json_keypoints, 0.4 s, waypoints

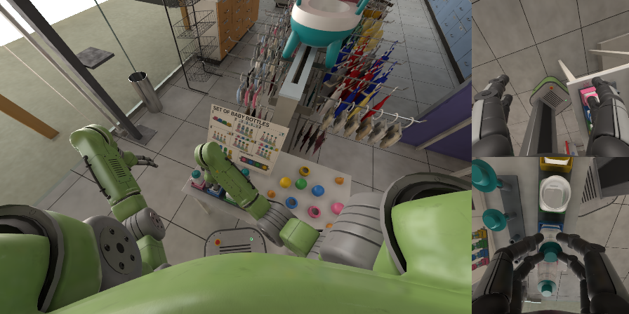R 376 64 142, 0 0 -100, -92 38 0, 18, tips 19 -17 146, 18 17 146, -18 18 147, -18 -18 147. L 410 396 216, 0 0 -100, 67 -75 0, 126, tips 18 74 147, 18 -74 147, -18 -74 147, -18 74 147. Base. Camera 99 -4 848, 50 -4 -87, -8 -100 0
{"right": {"points": [376.1, 64.0, 262.2, 394.1, 57.0, 142.2, 358.5, 71.7, 142.2], "thumb": [18.7, -17.4, 146.3], "index": [18.4, 17.0, 146.4], "middle": [-18.4, 18.4, 146.9], "ring": [-18.4, -17.8, 147.0]}, "left": {"points": [409.8, 396.4, 336.0, 458.9, 342.0, 216.1, 361.6, 451.0, 215.8], "thumb": [18.4, 74.0, 146.6], "index": [18.4, -74.1, 146.5], "middle": [-18.4, -74.1, 146.5], "ring": [-18.4, 74.1, 146.5]}, "base": [0.0, 0.0, 0.000]}

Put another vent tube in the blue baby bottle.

{"right": {"points": [376.1, 64.0, 262.6, 406.0, 52.0, 142.5, 346.3, 76.6, 142.6], "thumb": [18.7, -30.5, 146.4], "index": [18.4, 30.1, 146.4], "middle": [-18.4, 26.2, 145.0], "ring": [-18.4, -26.7, 144.4]}, "left": {"points": [410.1, 396.4, 335.8, 459.1, 341.9, 216.0, 361.8, 450.9, 215.7]}}
